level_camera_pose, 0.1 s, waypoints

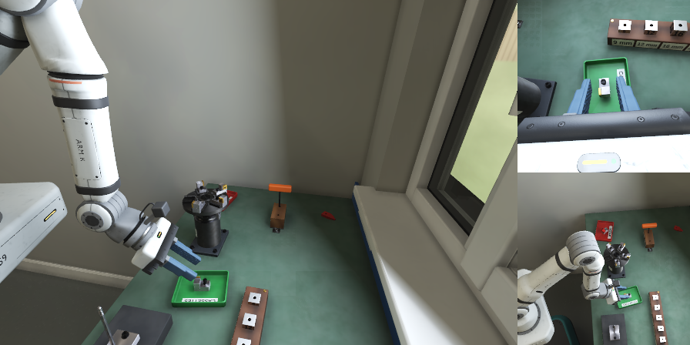R -141 441 419, 72 69 2, 2 0 -100, 36. Base. Camera 514, 1 43 90, 100 -2 0
R465610355572569502502500400036 B500500500

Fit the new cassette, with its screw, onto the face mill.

R464614355570571501502500400036 B499500500
